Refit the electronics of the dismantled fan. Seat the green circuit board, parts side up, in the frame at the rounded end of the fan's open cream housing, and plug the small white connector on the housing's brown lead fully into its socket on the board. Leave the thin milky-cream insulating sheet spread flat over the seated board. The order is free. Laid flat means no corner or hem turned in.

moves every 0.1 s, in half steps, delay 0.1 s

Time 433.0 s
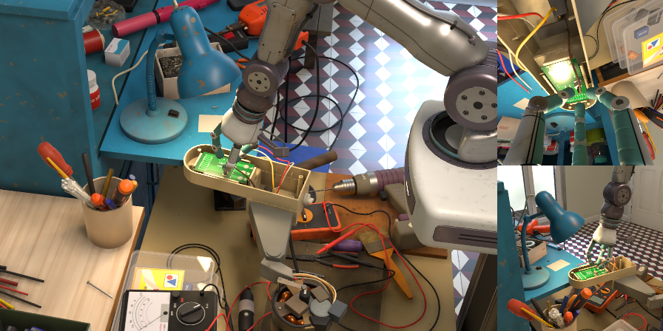C543 R504758528473596510413480456018t500484623i514508623m486508623e536651517

R506488498507496513500
hold
hold
hold
R502502499501498504500t500501500m501499500
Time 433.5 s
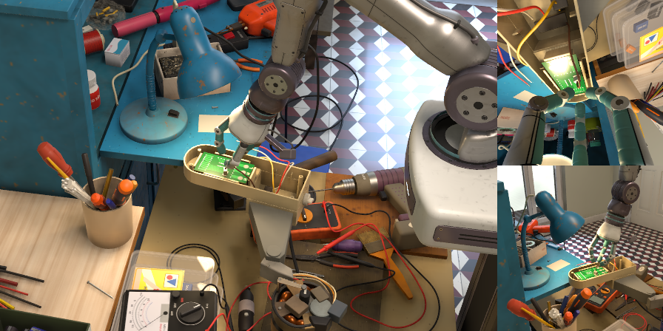C543 R504756528465593513416475453018t500484623i514508623m486508623e537648516

R502504499505494507500t500504498i496498498m504498498
R503504501507492508500t500505500i497498500m504498500
R501504502507492508500
R504510499505494509500t500503501i498499501m502499501
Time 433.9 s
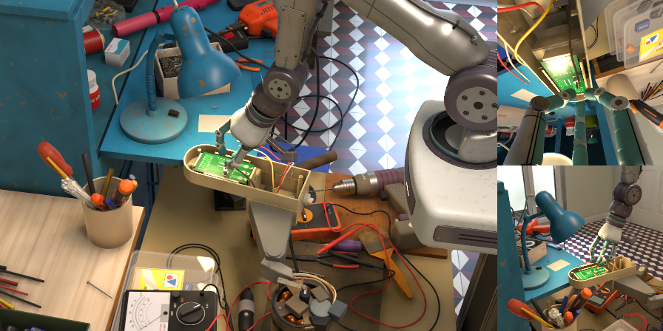C543 R504757528461591514418473449012t500487622i512507622m489507622e537649516

R508516497505498509500t500499500i500500501m500500501
R511518496503500509500t500503498i496498498m504497498
R514516497503500508500t500501500i498499500m502499500
R514516497t500503499i496498498m504498498
